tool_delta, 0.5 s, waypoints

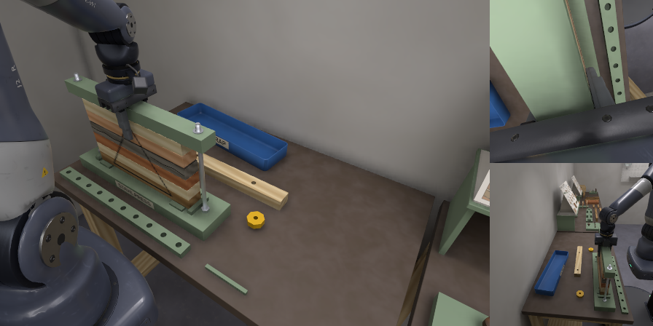R -236 380 593, 0 100 0, -57 1 -82, 40. Base. Camera 1363, 1 62 78, 100 -2 0

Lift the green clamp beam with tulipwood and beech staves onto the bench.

R500497437500500499460 B500500500
